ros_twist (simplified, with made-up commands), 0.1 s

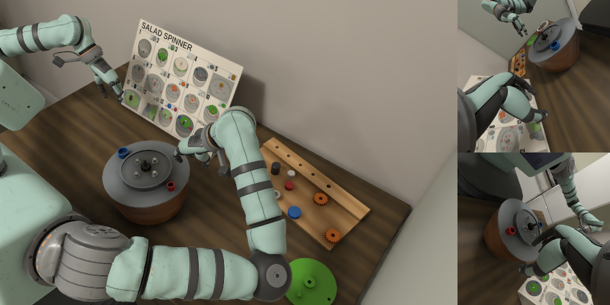R 421 -144 185, 18 15 -97, -42 90 6, 31, tips 13 10 104, 13 69 105, 6 37 62. L 465 206 172, 0 0 -100, -17 99 0, 24, tips 13 -14 104, 13 -64 105, 6 -36 62. Base. Camera -8 -572 878, 54 40 -74, 62 -78 3

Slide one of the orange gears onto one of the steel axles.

right_twist: {linear: {x: 0.134, y: -0.159, z: -0.052}, angular: {x: -0.02, y: -0.05, z: -0.70}}
right_gripper: {position: 0.031}
right_thumb: {thumb_x: 0.000, thumb_y: 0.000, thumb_z: 0.000}
right_index: {index_x: 0.000, index_y: 0.000, index_z: 0.000}
right_middle: {middle_x: 0.000, middle_y: 0.000, middle_z: 0.000}
left_twist: {linear: {x: 0.000, y: 0.000, z: 0.000}, angular: {x: 0.00, y: 0.00, z: 0.00}}
left_gripper: {position: 0.024}
left_thumb: {thumb_x: 0.000, thumb_y: 0.000, thumb_z: 0.000}
left_index: {index_x: 0.000, index_y: 0.000, index_z: 0.000}
left_middle: {middle_x: 0.000, middle_y: 0.000, middle_z: 0.000}
cmd_vel: {linear: {x: 0.000, y: 0.000}, angular: {z: 0.00}}
